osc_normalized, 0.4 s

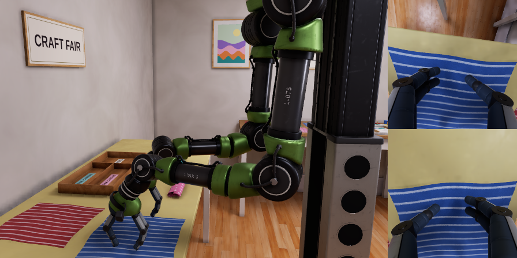R 482 -110 840, 0 0 -100, -100 2 0, 47, tips 0 -32 146, 12 31 146, -12 31 146. L 489 98 841, 0 0 -100, 100 -1 0, 46, tips 0 32 145, 12 -31 146, -12 -31 147. Base. Camera 247 924 1326, 6 -98 -18, -100 -6 1

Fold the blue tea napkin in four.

[0.006, -0.002, -0.113, 0.000, 0.000, 0.000, 0.26, 0.000, 0.000, 0.000, 0.000, 0.000, 0.000, 0.000, 0.000, 0.000, 0.004, -0.005, -0.111, 0.000, 0.000, 0.000, 0.26, 0.000, 0.000, 0.000, 0.000, 0.000, 0.000, 0.000, 0.000, 0.000, 0.000, 0.000, 0.000]
